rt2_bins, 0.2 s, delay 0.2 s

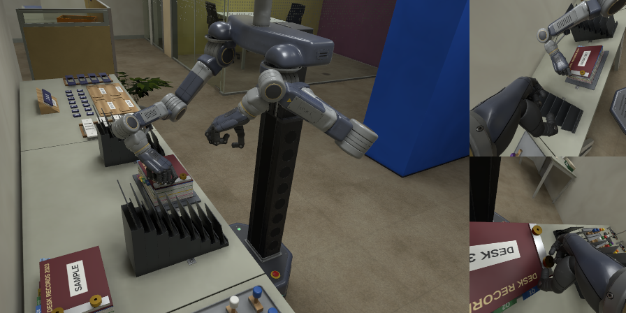R 445 87 96, 0 0 -100, -70 72 0, 20, tips 17 22 106, 17 71 107, 6 44 74, -10 40 66, -21 39 60. L 312 293 317, 0 -1 -100, -81 59 0, 23, tips 17 -20 106, 17 -73 108, 6 -43 74, -10 -40 66, -21 -39 60. Base. Camera 745 1070 795, -45 -74 -49, -87 48 6

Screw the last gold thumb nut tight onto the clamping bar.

0 128 128 128 128 128 114 224 128 127 128 129 125 128 128 128 128 128 128 128 128 128 128 128 128 128 128 128 128 194 128 128 128 128 128 128 128 128 128 128 128 128 128 128 128 128 128 128
